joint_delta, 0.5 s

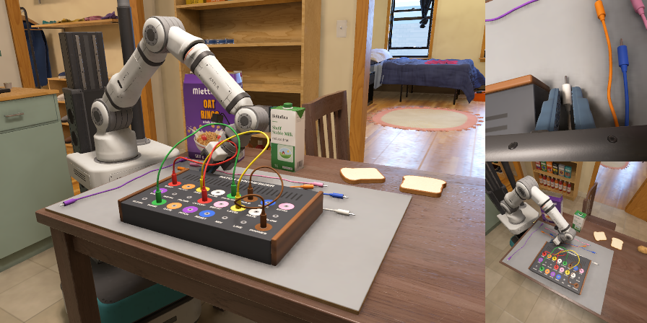R joints -12 45 86 -12 90 6, 529 54 34, -59 -33 -73, -26 94 -22, 14. Torso joints 341. Base. Camera 1381 -498 392, -74 61 -30, 64 77 -3

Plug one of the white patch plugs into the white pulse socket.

R498502509501489503500 B500500500
